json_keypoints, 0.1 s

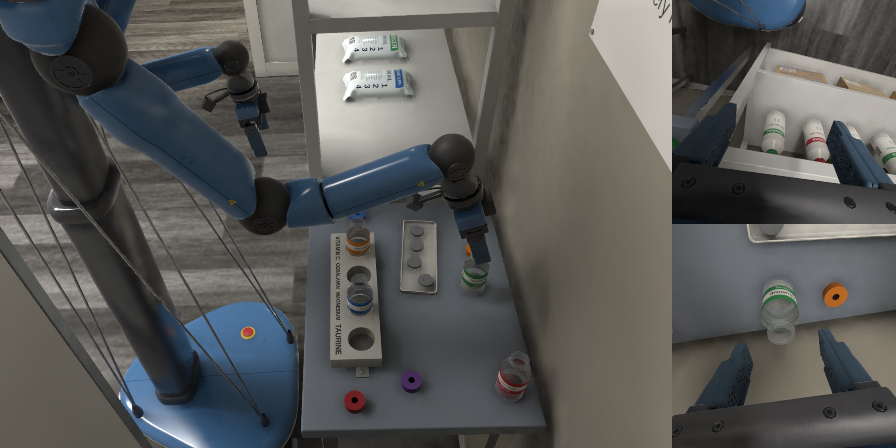R 655 -183 137, 32 -1 -95, 2 100 0, 69. L 223 229 93, 15 0 -99, 0 100 0, 94. Base. Camera 390 -888 962, 0 68 -73, 100 -5 -4
{"right": {"points": [616.8, -181.6, 251.3, 654.0, -227.2, 137.6, 655.5, -137.9, 137.4]}, "left": {"points": [204.6, 228.6, 211.3, 222.8, 286.0, 92.9, 222.4, 172.0, 92.5]}, "base": [0.0, 0.0, 0.000]}

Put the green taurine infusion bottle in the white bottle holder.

{"right": {"points": [623.2, -183.8, 245.9, 660.4, -231.1, 132.2, 662.7, -138.8, 132.1]}, "left": {"points": [204.0, 228.8, 211.4, 222.3, 286.2, 92.9, 221.9, 172.2, 92.5]}}
